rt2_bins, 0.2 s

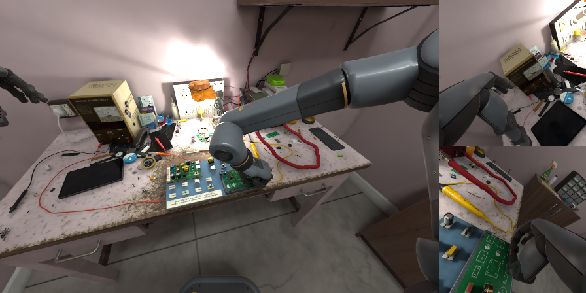R 415 -113 38, 0 3 -100, 7 -100 -3, 0, tips 17 35 108, 25 57 109, 6 45 63, -14 43 56. L 468 500 284, -1 0 -100, -98 -20 1, 96, tips 17 13 122, 29 -106 123, 6 -107 125, -18 -107 121. Base. Head 0 43. Camera 133 0 465, 73 0 -68, 0 -100 0

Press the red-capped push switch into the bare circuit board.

0 127 128 126 128 128 128 255 128 128 128 128 128 128 128 128 128 128 128 128 128 128 128 128 128 128 0 128 128 128 128 128 128 128 128 128 128 128 128 128 128 128 128 128
